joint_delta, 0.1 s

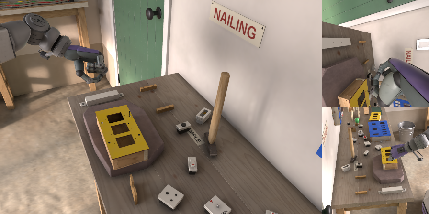R joints -38 86 108 -53 -68 24, 652 274 159, 17 -63 -75, 97 23 3, 0, tips 18 42 103, 21 51 102, 7 32 70, -8 28 65, -17 31 57. Torso joints 679. Base. Camera 502 -407 601, 37 69 -62, 89 -45 3

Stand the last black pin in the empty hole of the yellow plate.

R482478501429495467500t501505497i500494495m500500500r500500499l501500501 B500500500
